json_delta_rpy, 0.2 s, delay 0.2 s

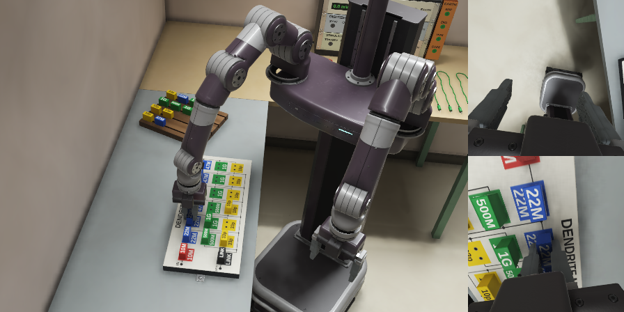R 466 -237 52, -1 0 -100, 52 -86 -1, 18. L 502 242 251, 0 0 -100, 0 -100 0, 94. Base. Camera 1270 464 1270, -61 -42 -67, -60 80 4

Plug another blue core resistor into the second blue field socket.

{"right": {"position": {"x": -0.2, "y": 0.2, "z": -4.7}, "grip": 0.00}, "left": {"position": {"x": -0.2, "y": 0.3, "z": 0.0}}}
